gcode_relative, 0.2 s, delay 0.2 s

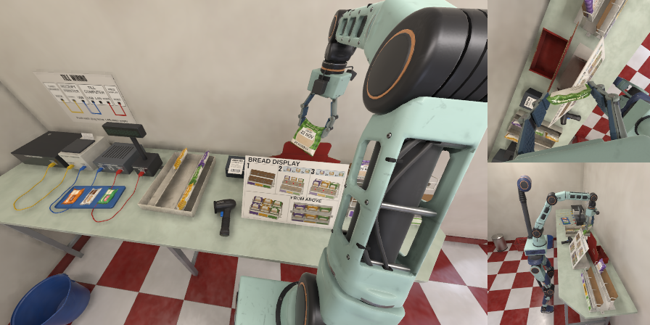R 545 -48 405, -3 1 -100, -73 -68 2, 88. Base. Camera 2 144 727, 71 8 -70, 12 -99 0

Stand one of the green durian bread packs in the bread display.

G91 G1 X0.0 Y0.0 Z0.0 A0.0 B0.0 C0.0 S87.4
M100 (base) 0.0 -32.5 0.0
